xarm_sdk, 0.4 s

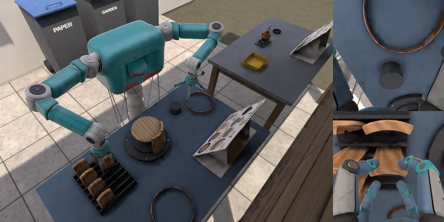R 419 -466 166, -9 -1 -100, 67 74 -7, 43, tips 0 -28 123, 28 0 123, 0 29 123, -29 0 123. L 354 217 125, 1 0 -100, 82 57 1, 126, tips 0 105 99, 104 0 100, 0 -104 100, -104 0 100. Base. Camera 972 -570 1067, -48 44 -76, 67 74 1
right.set_servo_cartesian([418.5, -465.9, 166.3, -175.8, -3.5, 137.8])
right.set_gripper_position(292)
right.move_thumb(0.0, -27.9, 123.3)
right.move_index(28.3, 0.0, 123.4)
right.move_middle(0.0, 28.7, 123.2)
right.move_ring(-28.9, 0.0, 123.1)
left.set_servo_cartesian([353.7, 217.0, 125.4, 179.6, 0.3, 124.9])
left.set_gripper_position(850)
left.move_thumb(0.0, 104.9, 99.0)
left.move_index(103.9, 0.0, 100.4)
left.move_middle(0.0, -104.0, 100.3)
left.move_ring(-104.0, 0.0, 100.3)
base.move(0.0, 0.0, 0.0)

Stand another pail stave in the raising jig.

right.set_servo_cartesian([419.0, -465.2, 146.5, -176.1, -3.5, 137.8])
right.set_gripper_position(58)
right.move_thumb(0.0, -13.7, 120.2)
right.move_index(10.8, 0.0, 119.3)
right.move_middle(0.0, 11.5, 119.2)
right.move_ring(-11.9, 0.0, 119.1)
left.set_servo_cartesian([354.0, 216.8, 125.3, 179.6, 0.2, 124.9])
left.move_thumb(0.0, 104.5, 99.0)
left.move_index(105.2, 0.0, 99.1)
left.move_middle(0.0, -105.8, 98.1)
left.move_ring(-105.9, 0.0, 98.1)
base.move(-0.1, 0.0, 0.0)
